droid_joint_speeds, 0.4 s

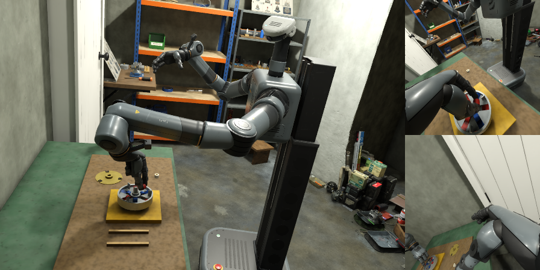R joints 27 54 4 114 -89 63 -119, 509 -102 351, -3 92 -39, 100 1 -5, 96, tips 17 -13 122, 29 106 124, 6 107 125, -18 107 121. L joints 42 76 -29 65 112 -112 -81, 479 505 111, -27 8 -96, 0 100 8, 1, tips 16 -34 124, 24 -58 125, 6 -44 69, -13 -41 62. Torso joints 574. Camera 322 1357 648, -1 -92 -38, -99 -5 13

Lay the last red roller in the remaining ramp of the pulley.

[0.01, 0.00, -0.01, 0.00, 0.00, 0.00, 0.00, 0.00, 0.000, 0.000, 0.000, 0.000, 0.000, 0.000, 0.000, 0.000, 0.000, 0.000, 0.000, 0.000, -0.02, -0.01, -0.06, -0.02, 0.00, 0.05, -0.06, 1.00, 0.000, 0.000, 0.000, 0.000, 0.000, 0.000, 0.000, 0.000, 0.000, 0.000, 0.000, 0.000, 0.000]
